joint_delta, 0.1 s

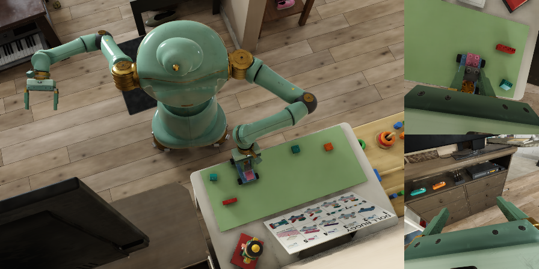R joints -47 17 93 107 -74 74 -86, 182 -641 155, 93 -12 -36, -9 -99 10, 110. L joints 110 53 -86 126 -147 112 48, 539 228 110, 39 9 -92, 22 -98 -1, 31. Torso joints 142. Base. Camera 937 5 1635, -35 3 -94, 11 99 -1

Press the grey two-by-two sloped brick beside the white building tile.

R500500500500500500501500 L498499499498501498499469 B500500500
